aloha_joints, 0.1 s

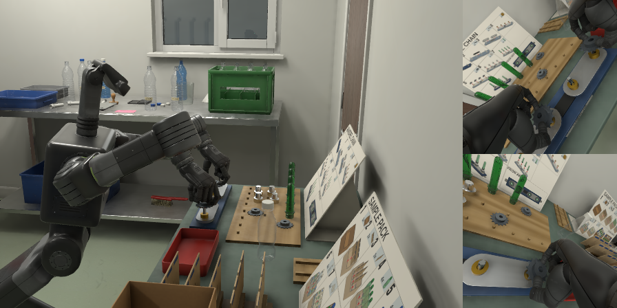R joints 131 24 -106 128 -95 98 -44, 407 -100 918, 0 -1 -100, 80 -60 1, 14, tips 17 27 107, 17 65 108, 6 45 63, -10 43 56, -22 42 51. L joints 79 42 -52 122 67 -87 32, 464 101 914, 0 0 -100, -78 62 0, 13, tips 18 -27 107, 18 -65 108, 7 -45 62, -10 -43 56, -22 -42 51. Torso joints 178. Base. Camera 310 -1473 1475, 13 95 -27, 99 -13 1
[1.374, 0.730, -0.906, 2.136, 1.178, -1.518, 0.555, 0.14, 0.018, -0.027, 0.107, 0.018, -0.065, 0.108, 0.007, -0.045, 0.062, -0.010, -0.043, 0.056, -0.022, -0.042, 0.051, 2.291, 0.415, -1.856, 2.231, -1.652, 1.708, -0.774, 0.14, 0.017, 0.027, 0.107, 0.017, 0.065, 0.108, 0.006, 0.045, 0.063, -0.010, 0.043, 0.056, -0.022, 0.042, 0.051, 0.178, 0.000, 0.000, 0.000]

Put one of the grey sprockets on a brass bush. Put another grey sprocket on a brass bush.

[1.359, 0.736, -0.911, 2.141, 1.165, -1.507, 0.553, 0.00, 0.018, -0.034, 0.103, 0.020, -0.056, 0.104, 0.007, -0.045, 0.062, -0.010, -0.042, 0.056, -0.022, -0.042, 0.051, 2.279, 0.410, -1.864, 2.234, -1.666, 1.704, -0.764, 0.00, 0.018, 0.034, 0.103, 0.019, 0.055, 0.104, 0.006, 0.045, 0.062, -0.010, 0.043, 0.056, -0.021, 0.041, 0.052, 0.178, 0.000, 0.000, 0.000]
